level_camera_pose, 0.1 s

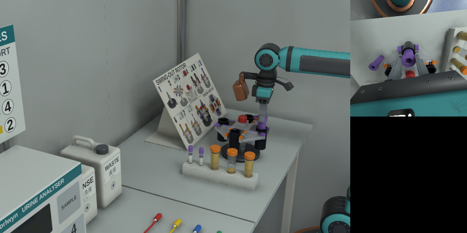R 325 720 1662, -1 100 0, -31 0 -95, 34. Camera 1730, 0 40 92, 100 -1 0
R581680666499600500469500405034

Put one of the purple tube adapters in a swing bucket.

R581686666499600500469500405026
